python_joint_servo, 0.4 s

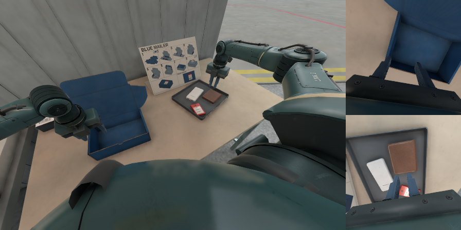R joints 85 62 -95 60 93 -81 65, 504 -526 115, -1 0 -100, -92 -38 1, 20. L joints 79 38 -85 111 71 -88 74, 451 128 137, 18 1 -98, 3 -100 -1, 60. Torso joints 411. Base. Head -28 50. Camera 97 -36 534, 57 -30 -77, -47 -88 0
right.servo_j([1.486, 1.088, -1.660, 1.047, 1.621, -1.418, 1.134])
right.gripper.move(0.020)
left.servo_j([1.384, 0.665, -1.490, 1.929, 1.245, -1.544, 1.287])
left.gripper.move(0.060)
torso.move(0.411)
base.move(0.000, 0.000, 0.000)
head.move(-0.487, 0.873)

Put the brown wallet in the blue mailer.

right.servo_j([1.472, 1.053, -1.655, 0.907, 1.640, -1.416, 1.105])
left.servo_j([1.380, 0.664, -1.493, 1.927, 1.240, -1.540, 1.287])
torso.move(0.413)
head.move(-0.486, 0.872)
